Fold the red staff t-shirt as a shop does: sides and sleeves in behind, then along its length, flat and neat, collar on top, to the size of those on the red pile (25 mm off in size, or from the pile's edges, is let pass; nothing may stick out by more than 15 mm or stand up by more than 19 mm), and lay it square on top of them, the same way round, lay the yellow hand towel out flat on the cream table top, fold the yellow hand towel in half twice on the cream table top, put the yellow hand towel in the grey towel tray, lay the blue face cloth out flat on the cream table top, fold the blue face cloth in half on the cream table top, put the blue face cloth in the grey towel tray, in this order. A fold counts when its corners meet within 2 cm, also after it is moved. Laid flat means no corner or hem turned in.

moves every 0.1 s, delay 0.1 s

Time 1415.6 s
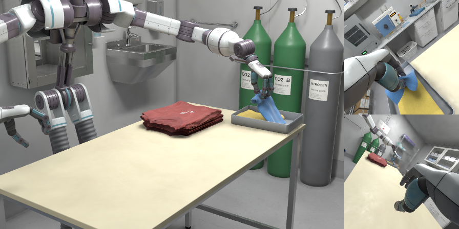C517 R381645661544587523576450541060t521518653i530598655m506598655e285581724 L613651831506600493429509570007t520459653i530432655m505430656e524589945

L509487496498496497500
L509486496498495497500
L509486496498495497500e502495498
L509485495497495497500
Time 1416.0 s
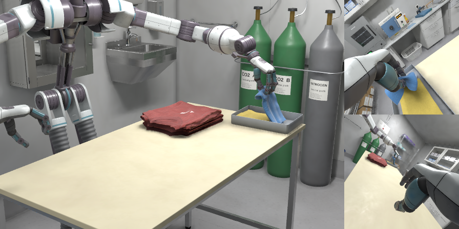C517 R381645661544587523576450541060t521518653i530598655m506598655e285581724 L617645830510599491425514565007t520459653i530432655m505430656e525589944

L508485496497495497500
L505487497498496497500
L503485498498496497500
L501483499498495497500
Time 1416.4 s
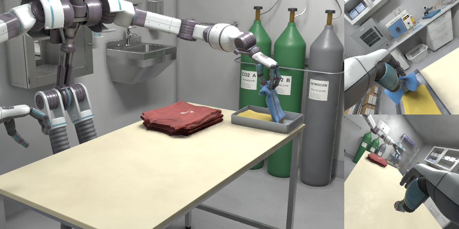C517 R381645661544587523576450541060t521518653i530598655m506598655e285581724 L621638828515598488421520559007t519459653i530432655m505430656e525587943

L500482501498495497500
L499482501498495497500
L500483500499495497500
L500486500499496498500
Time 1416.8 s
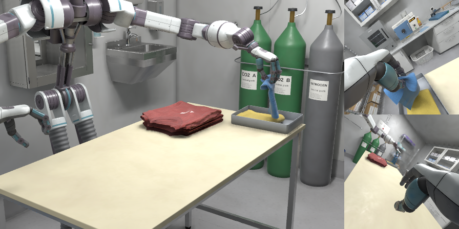C517 R381645661544587523576450541060t521518653i530598655m506598655e285581724 L621631828520597486418524553007t519459653i530432655m505430657e525586945

L500490499
L500495500500499499500
hold
hold
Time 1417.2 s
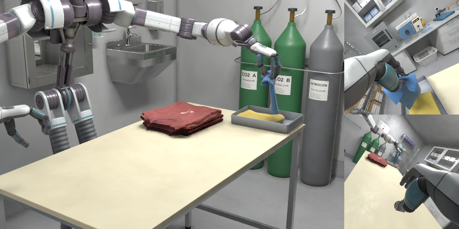C517 R381645661544587523576450541060t521518653i530598655m506598655e285581724 L621626828522597487417526549007t519459653i530432655m505429657e525586945

hold
hold
hold
hold
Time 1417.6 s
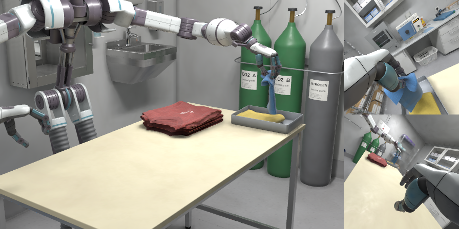C517 R381645661544587523576450541060t521518653i530598655m506598655e285581724 L621626828523597487417526549007t519459653i530432655m505429657e525586945

hold
hold
hold
hold
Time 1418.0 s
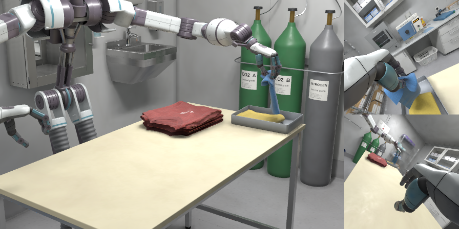C517 R381645661544587523576450541060t521518653i530598655m506598655e285581724 L621626828523597487417526549007t519459653i530432655m505429657e525586945

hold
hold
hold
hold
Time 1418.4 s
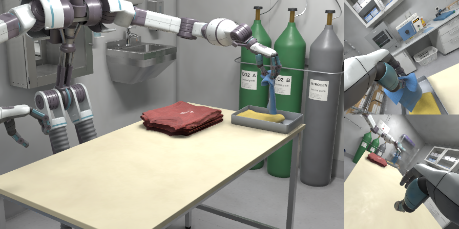C517 R381645661544587523576450541060t521518653i530598655m506598655e285581724 L621626828523597487417526549007t519459653i530432655m505429657e525586945

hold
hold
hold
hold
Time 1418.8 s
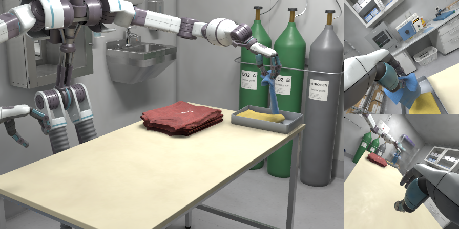C517 R381645661544587523576450541060t521518653i530598655m506598655e285581724 L621626828523597487417526549007t519459653i530432655m505429657e525586945

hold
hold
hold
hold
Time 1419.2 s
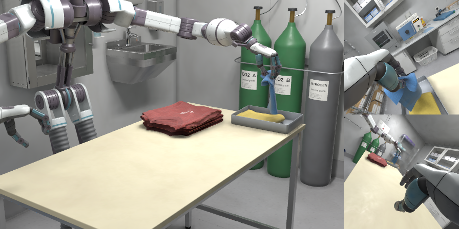C517 R381645661544587523576450541060t521518653i530598655m506598655e285581724 L621626828523597487417526549007t519459653i530432655m505429657e525586945

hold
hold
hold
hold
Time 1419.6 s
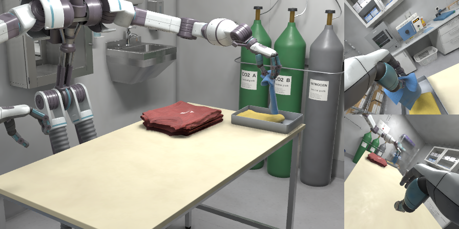C517 R381645661544587523576450541060t521518653i530598655m506598655e285581724 L621626828523597487417526549007t519459653i530432655m505429657e525586945

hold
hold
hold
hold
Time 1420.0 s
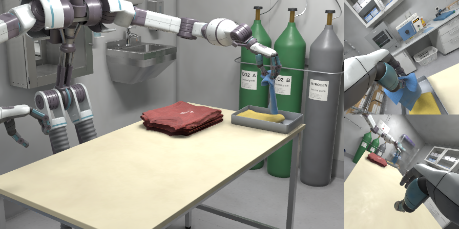C517 R381645661544587523576450541060t521518653i530598655m506598655e285581724 L621626828523597487417526549007t519459653i530432655m505429657e525586945

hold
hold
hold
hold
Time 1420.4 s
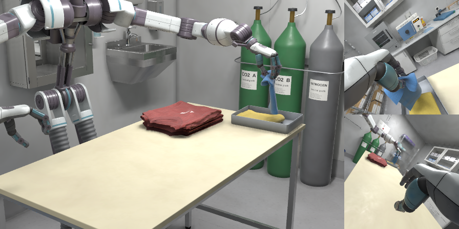C517 R381645661544587523576450541060t521518653i530598655m506598655e285581724 L621626828523597487417526549007t519459653i530432655m505429657e525586945

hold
L499499500500498500500
L498499500500496500500
L497499499500494500500
L496499500500492500500
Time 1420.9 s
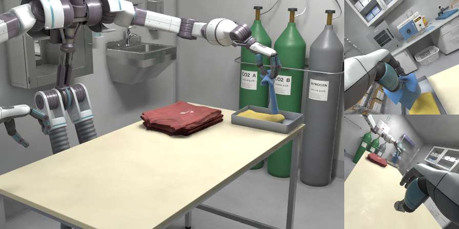C517 R381645661544587523576450541060t521518653i530598655m506598655e285581724 L621626828523597488415526546007t518459653i530432655m505429657e525586945

L495499500500489500500
L494499500500487500500
L493499499500486500500e503502491
L493498499500485501500
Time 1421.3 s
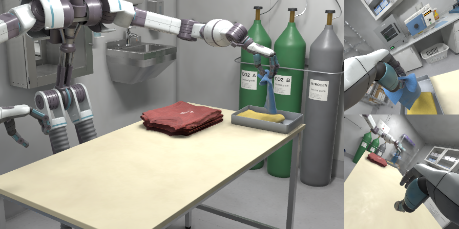C517 R381645661544587523576450541060t521518653i530598655m506598655e285581724 L618625828524597491408526531007t517458653i530432655m505429657e525588943

L493498499501485501500
L494499499501485500500
L494500499501486500500
L494500499501487501500t507481495
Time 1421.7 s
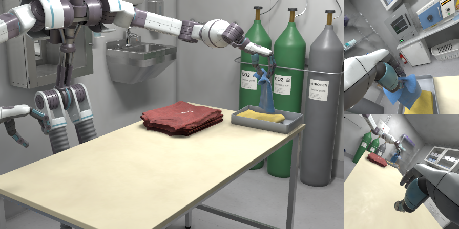C517 R381645661544587523576450541060t521518653i530598655m506598655e285581724 L616625828525597496404525510007t516459653i530433655m505429657e527589938

L494499499501487501500
L494501499501487500500
L494502500501487500500
L494502500500486501500e503502483
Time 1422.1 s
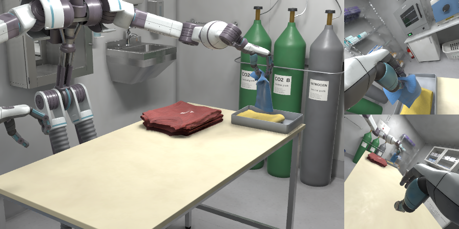C517 R381645661544587523576450541060t521518653i530598655m506598655e285581724 L613625828524597501403524491007t515459653i530433655m505429657e528592932

L494502500500486501500
L494503500500487501500
L495504500501487501500
L495502500501488501500
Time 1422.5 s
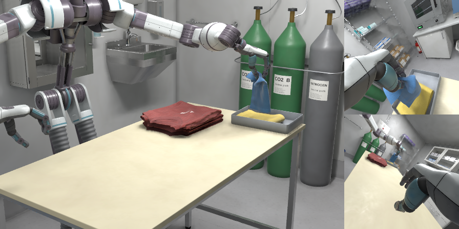C517 R381645661544587523576450541060t521518653i530598655m506598655e285581724 L610626828522598505407522472007t514459653i530434654m505429657e528593925

L495502500500490501500
L496502500500491501500
L498502500500493501500
L499501500501496500500
